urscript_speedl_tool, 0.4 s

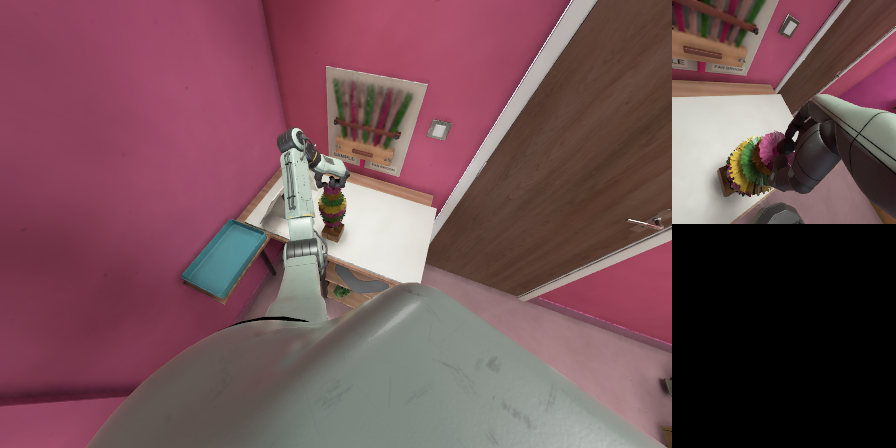R -14 635 624, 0 100 0, 97 0 25, 19, tips 22 30 129, 23 83 131, 8 52 89, -13 48 79. Base. Head -49 55. Camera 997, 0 82 57, 100 0 0

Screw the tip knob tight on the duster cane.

speedl(in_tool([0.002, 0.005, 0.000, -0.01, 0.00, -1.60]), a=5)
rq_move(213)
set_thumb([0.000, 0.000, 0.000])
set_index([0.000, 0.000, 0.000])
set_middle([0.000, 0.000, 0.000])
set_ring([0.000, 0.000, 0.000])
set_base([0.000, 0.000, 0.000])
set_head([0.00, 0.00])
